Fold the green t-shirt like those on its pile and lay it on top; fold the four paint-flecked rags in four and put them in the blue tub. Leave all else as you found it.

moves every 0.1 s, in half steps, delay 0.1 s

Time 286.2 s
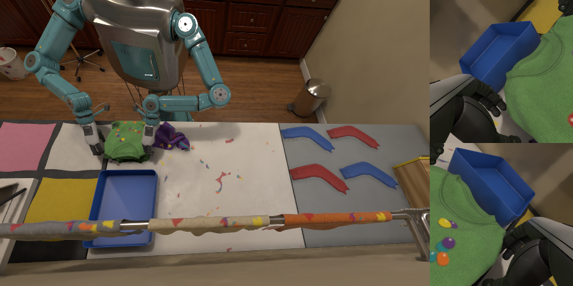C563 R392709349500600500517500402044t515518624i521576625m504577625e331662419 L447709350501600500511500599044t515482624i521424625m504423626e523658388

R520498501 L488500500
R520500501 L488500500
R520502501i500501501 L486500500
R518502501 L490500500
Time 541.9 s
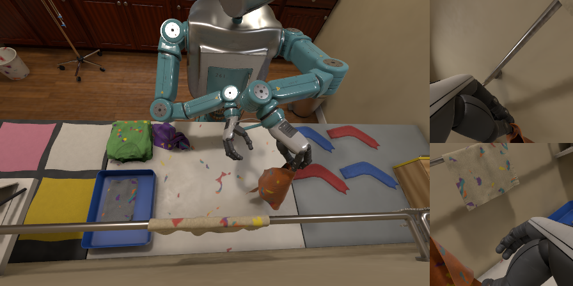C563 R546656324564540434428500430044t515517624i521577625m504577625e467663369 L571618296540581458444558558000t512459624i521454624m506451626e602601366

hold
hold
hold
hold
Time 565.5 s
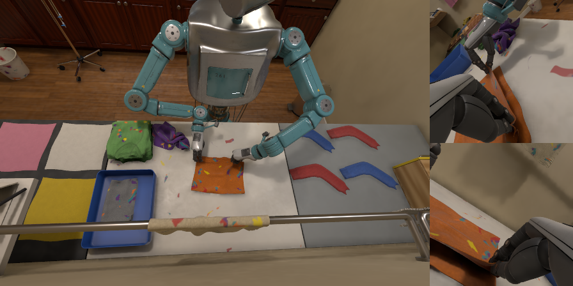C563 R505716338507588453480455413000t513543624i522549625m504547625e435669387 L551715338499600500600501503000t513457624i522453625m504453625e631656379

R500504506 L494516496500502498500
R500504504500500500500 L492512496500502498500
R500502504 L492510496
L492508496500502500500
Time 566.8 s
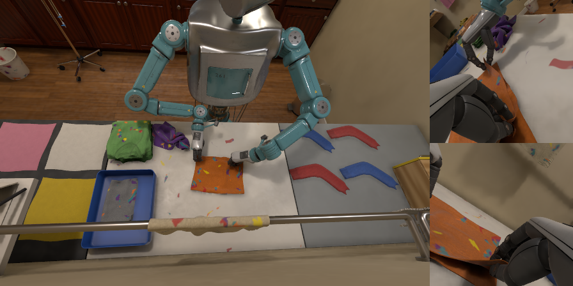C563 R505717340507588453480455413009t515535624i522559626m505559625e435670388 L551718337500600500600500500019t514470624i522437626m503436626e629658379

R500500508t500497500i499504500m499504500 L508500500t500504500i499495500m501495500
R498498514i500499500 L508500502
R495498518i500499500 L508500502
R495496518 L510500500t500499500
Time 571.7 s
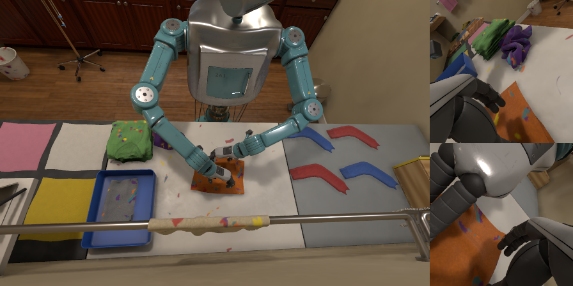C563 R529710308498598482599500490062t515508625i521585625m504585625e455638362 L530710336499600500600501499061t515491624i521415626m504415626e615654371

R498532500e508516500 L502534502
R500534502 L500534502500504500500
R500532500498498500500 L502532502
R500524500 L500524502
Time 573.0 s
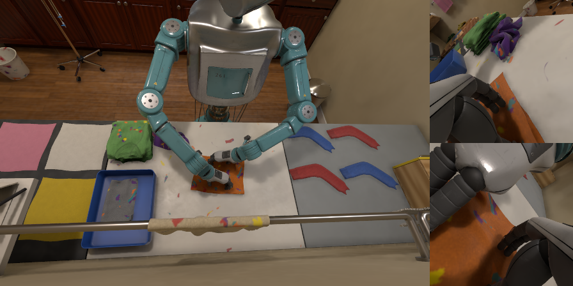C563 R529720308499598481600499492059t515510624i521584625m504582625e458645363 L531720337499600500600501497058t515490624i521416626m504417626e613660373

Rt500505500i500495500m500495500 Lt500495500i500504500m500505500
Rt500504500i500495500m500495500 Lt500496500i500505500m500505500
Rt500504500i500495500m500495500 Lt500496500i500505500m500506500
Rt501504500i500495500m500495500 Lt500496500i500505500m500506500
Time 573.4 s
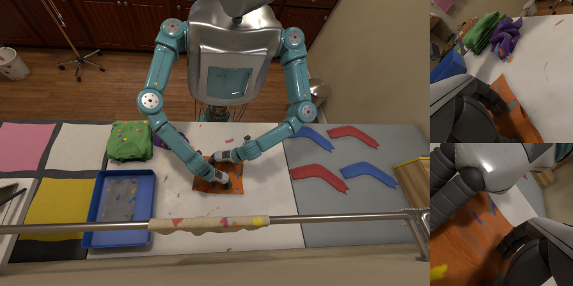C563 R529720308499598481600499492049t514514624i521580625m504576625e458645363 L531720337499600500600501497048t515485624i521422626m504423626e613660373

Rt501504500i500495500m500495500 Lt500496500i500506500m500506500
Rt501504500i500495500m500495500 Lt500496500i500506500m500506500
Rt500505500i500495500m500495500 Lt500496500i500506500m500506500
Ri500495500m500495500 Lt500495500i500506500m500506500
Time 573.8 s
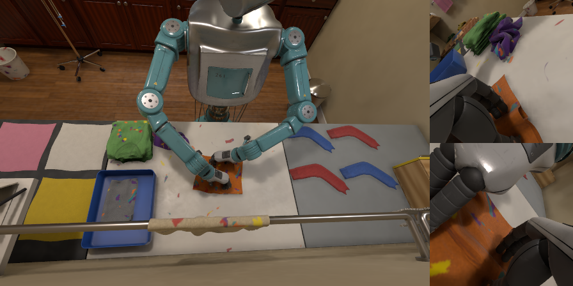C563 R529720308499598481600499492041t515517625i521576625m504570625e458645363 L531720337499600500600501497038t515482625i521428626m504430626e613660373

Rt500505500i501495500m500495500 Lt500495500i500506500m500506500
Rt500505500i501495500m500495500 Lt500495500i500506500m500506500
Rt501505500i500495500m500495500 Lt500495500i500506500m500506500
R498506502502500502500t500505500i500495500m500495500 Lt500494500i500507500m500506500
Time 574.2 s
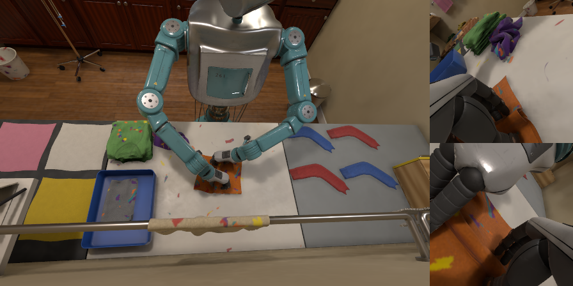C563 R529720308499598480600499492031t515522625i521571625m504564625e458645363 L531720337499600500600501497027t515477625i521435626m504436626e613660373

Rt500506500i500495500m500495500 Lt500494500i500507500m500506500
Rt500506500i500495500m500495500 Lt500494500i500507500m500506500
Rt500506500i500494500m500495500 Lt500494499i500507499m500506499
Rt500506500i500494500m500495500 L502504500t500494499i500507499m500507499
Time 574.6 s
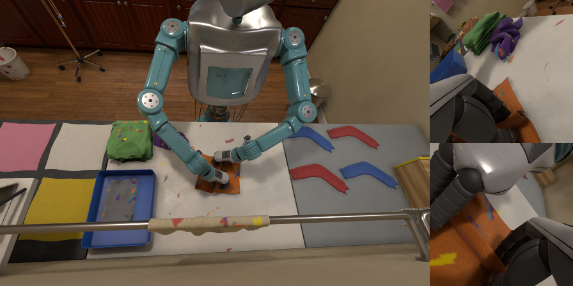C563 R529720308499598481600500491020t515527625i521566626m504559626e458645362 L531720337499600500600501497013t515471625i521443626m504443626e613660373

R498506500t500506500i500494500m500494500 Lt500494500i500507500m500506500
Rt500506500i500494500m500494500 Lm500505500
Rt500506500i500494500m500494500 Lt501495500i500506499m500506500
Rt500507499i500494499m500494499 Lt500494500
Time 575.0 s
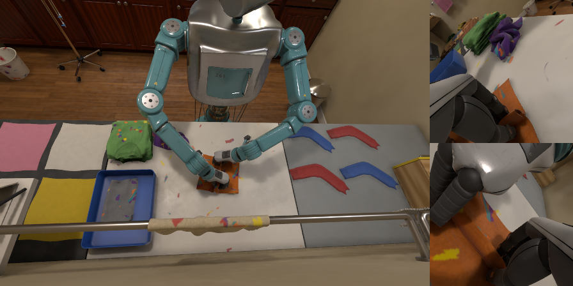C563 R529720308499598481600500491008t515533625i521560626m504553626e458645362 L531720337499600500600501497003t515467625i521449626m504450626e613660373

Rt500507499i500493499m500494499 Lt500493500i500504499
Rt500507499i500494500 Lt501490497i499507498m501504498
Rt500502499i500495500 Lt503476491i498516493m501509495
Ri500494499m501499499 Lt504464483i497524488m502513492
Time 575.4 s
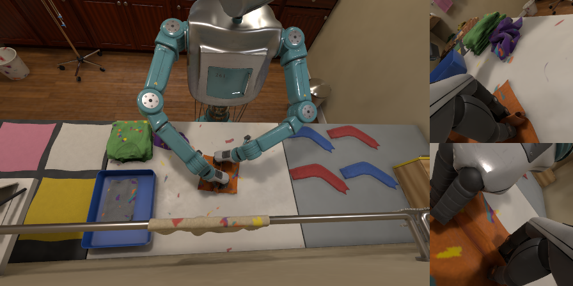C563 R529720308499598481600500491002t515535625i521554626m503549626e458645362 L531720337499600500600501497000t515467625i521451625m504451626e613660373

Ri500493498 Lt505461481i497525487m502514492
Rt501509497i500495498m501497498
Rt502522492i499488494m500492496
Rt504534485i498480490m501488494
Rt505537482i498477488m501487493
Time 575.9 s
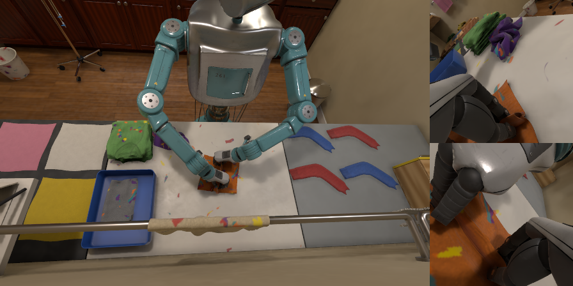C563 R529720308499598481600500491001t515535625i521552625m503549625e458645362 L531720337499600500600501497000t515466625i521451625m503452626e613660373

hold
hold
hold
hold
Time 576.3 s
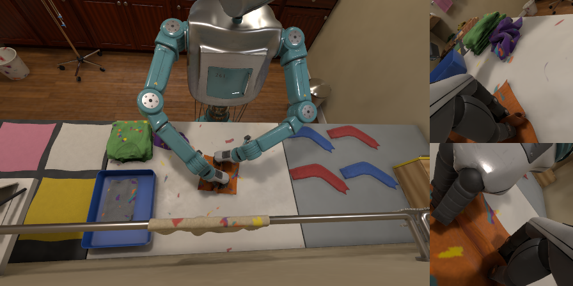C563 R529720308499598481600500492000t515536624i520552625m504549626e458645362 L531720337499600500600501497000t515466625i521451625m503452626e613660373

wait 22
R498502500 L500500500
R498496500 L500494500
R498488500 L500486500
R498478500 L502476500
R500468500 L502468502
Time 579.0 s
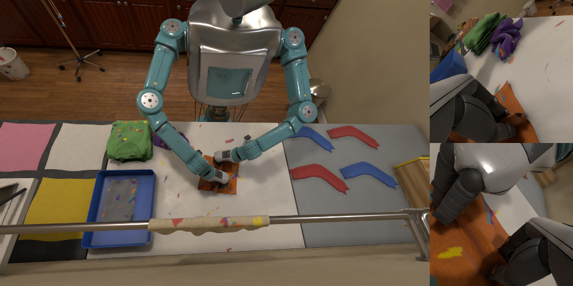C563 R528719308498598481600500492000t515536624i520552625m504549626e457644362 L531718337499600500600501497000t515466625i521451625m503452626e613659373

R500462500 L500462502
R500458498e490468496 L498458500e508474490
R500454498 L500456500
R500452500 L500452500
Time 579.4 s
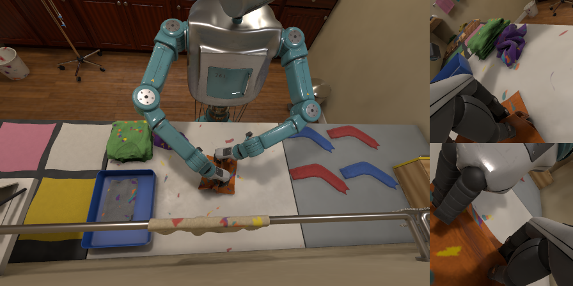C563 R528711308498598481600500492000t515536624i520552625m504549626e455639362 L531711337499600500600501497000t515466625i521451625m503452626e615655371

R500452500 L500450500
R500452500 L500452500
R500454500 L500454500
R500456500 L500456502
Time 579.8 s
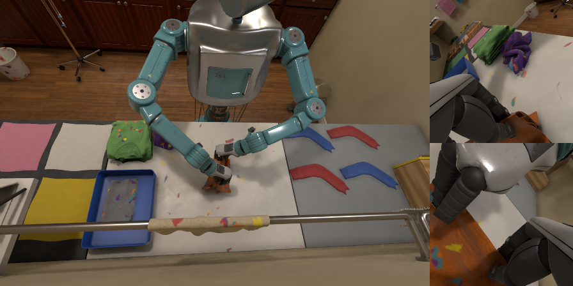C563 R528700308498598481600500492000t515536624i520552625m504549626e453631361 L531700337499600500600501497000t515466625i521451625m503452626e617649369

R500460498e496472500 L500460500
R500466500 L500466500
R500472500 L500472500
R500480500 L500480500
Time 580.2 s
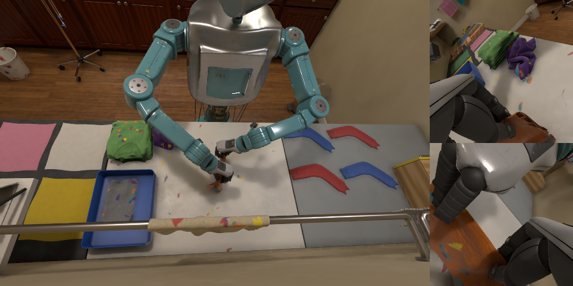C563 R528693308498598481600500492000t515536624i520552625m504549626e452627361 L531692337499600500600501497000t515466625i521451625m503452626e617647369

R500486498 L500488500
hold
L500498500
hold
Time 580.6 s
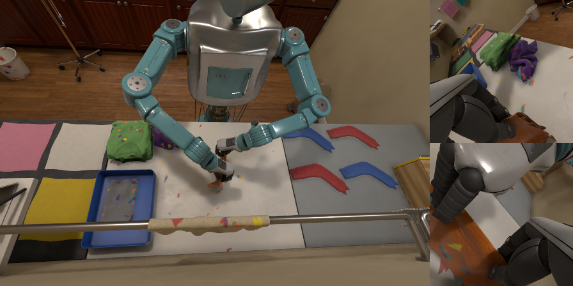C563 R528689308498598481600500491000t515536624i520552625m504549626e452626361 L531689337499600500600501497000t515466625i521451625m503452626e617645368

hold
hold
R500500500
hold
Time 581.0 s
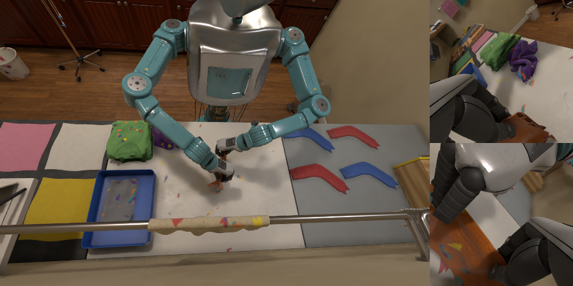C563 R528689308498598481600500492000t515536624i520552625m504549626e452626361 L531689337499600500600501497000t515466625i521451625m503452626e617645368

hold
hold
hold
hold
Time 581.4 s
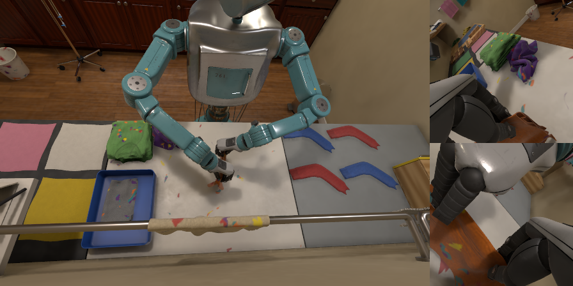C563 R528689308498598481600500492000t515536624i520552625m504549626e452626361 L531689337499600500600501497000t515466625i521451625m503452626e617645368

R502504486494500500500 L502506486496498500500
R507510470490498500500 L505510472490494498500
R511514460488498498500 L507514462488492498500
R513514456486498498500 L507514458486492498500
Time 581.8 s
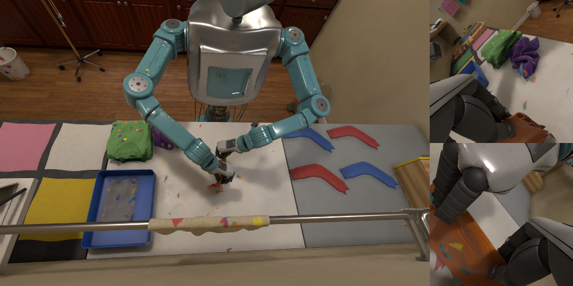C563 R529691304499597477600500492000t515536624i520552625m504549626e454628361 L531691333500600496600500499000t515466625i521451625m503452626e617645368

R514514454484498497500 L508516454486492496500e496494498
R514516452484498499500 L508516452484490495500e494492496
R514516452484498499500 L508514452484490495500
R514514452484498497500 L506514452484490497500
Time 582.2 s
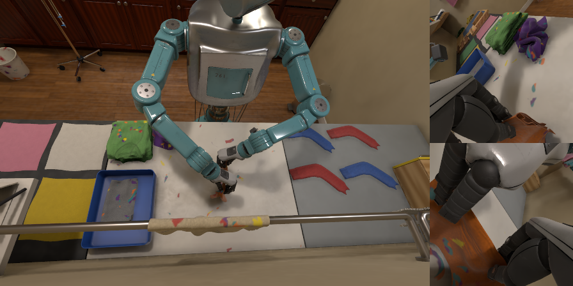C563 R532693296500595468600498494000t515536624i520552625m504549626e459632360 L533694324503599487600498505000t515466625i521451625m503452626e616645368

R514514452484498497500 L506514452484490495500
R512516454484498499500 L508516454484492495500
R511514458486500500500 L505514458486492496500
R509512464488500498500 L505512466488494496500
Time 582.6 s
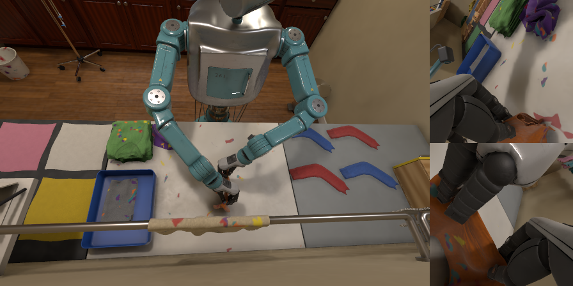C563 R535696286502591458600496496000t515536624i520552625m504549626e467638359 L535697314507597477599496512000t514466625i521451625m503451626e613645367

R507506478 L503506480492496498500
R502504492496500500500 L500502492
hold
hold
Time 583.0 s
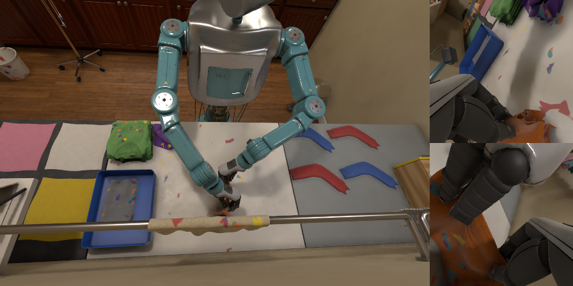C563 R536698281503588453600495496000t515536624i520552625m504549626e473641359 L535698309509596472599495515000t514466625i521451625m503451626e612645367

hold
hold
B500497500
B501490500
B501480500
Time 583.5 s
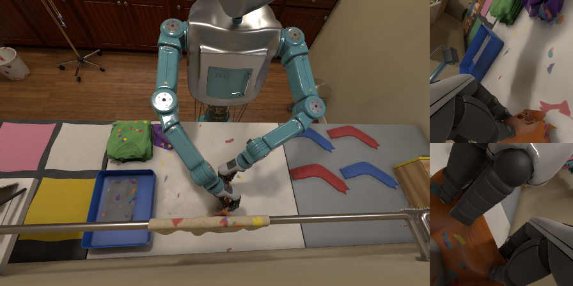C563 R536698281503588453600495496000t515536624i520552625m504549626e471641359 L535698309509596472599495515000t514466625i521451625m503451626e610645367

B502469500
B503460500
B503452500
B503445500
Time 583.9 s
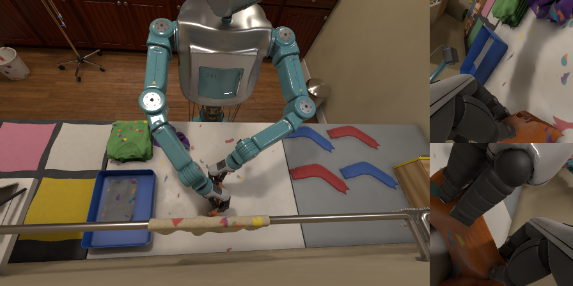C563 R521698279503588453600495496000t515536624i520552625m504549626e454641358 L520698308509596472599495515000t514466625i521451625m503451626e593645365

B504440500
B504436500
B504434500
B504434500
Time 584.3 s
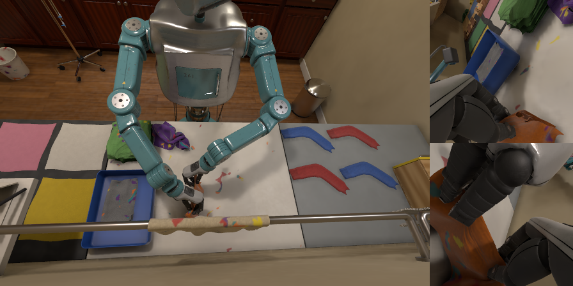C563 R494698276503588453600495496000t515536624i520552625m504549626e427641355 L493698305509596472599495515000t514466625i521451625m503451626e565645362

B504436500
B504439500
B504444500
B504450500
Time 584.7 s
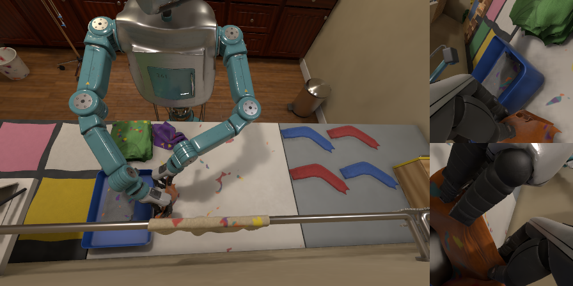C563 R466698274503588453600495496000t515536624i520552625m504549626e399641352 L465698302510596472599495515000t514466625i521451625m503451626e538645360

B503457500
B502466500
B501476500
B501487500
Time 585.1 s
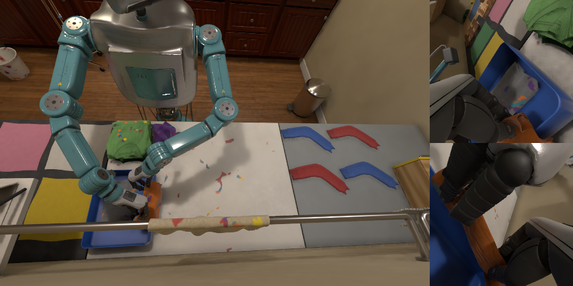C563 R448698272503588453600494496000t515536624i520552625m504549626e384641351 L447698300510596472599494515000t514466625i521451625m503451626e523645358

hold
hold
hold
hold
